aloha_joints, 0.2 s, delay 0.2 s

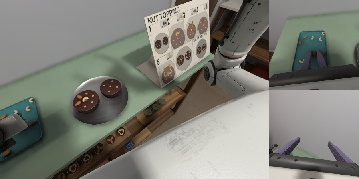R joints 52 34 5 140 -114 87 20, 447 -153 429, 79 61 -7, 61 -79 4, 128. L joints 56 62 -72 136 -148 92 88, 451 277 22, 58 19 -79, 31 -95 0, 21. Torso joints 303. Camera 137 -33 444, 54 -26 -80, -44 -90 0
[0.972, 1.081, -1.261, 2.381, -2.584, 1.600, 1.543, 0.17, 0.914, 0.591, 0.085, 2.440, -1.994, 1.510, 0.357, 1.00, 0.303]

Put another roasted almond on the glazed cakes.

[0.972, 1.081, -1.261, 2.381, -2.583, 1.601, 1.543, 0.12, 0.914, 0.591, 0.085, 2.440, -1.994, 1.510, 0.357, 1.00, 0.303]
